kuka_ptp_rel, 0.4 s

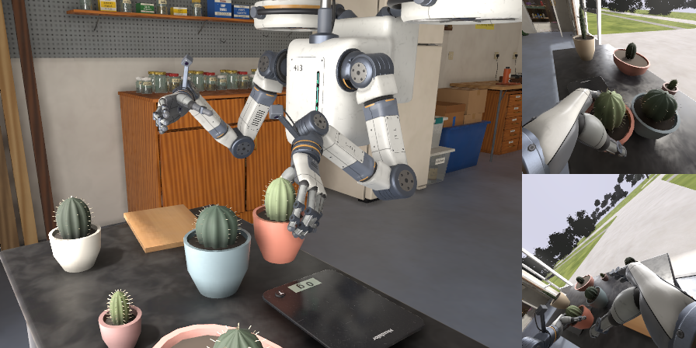R joints 11 20 6 124 -106 69 -130, 424 -63 270, -3 97 -23, 100 2 -1, 96, tips 15 -12 123, 21 106 124, 4 106 125, -13 107 122, -28 104 102. L joints -3 21 -3 134 -16 -94 98, 424 289 117, 61 -12 -78, -18 -98 1, 96, tips 15 4 125, 21 -110 122, 3 -107 125, -14 -103 122, -28 -103 103. Torso joints 489. Camera 930 913 420, -58 -77 -26, -80 60 1

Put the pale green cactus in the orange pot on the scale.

L: PTP_REL {A1 -3.51, A2 8.27, A3 18.06, A4 -5.96, A5 17.08, A6 8.84, A7 -6.24}
L: GRIP(83.1)
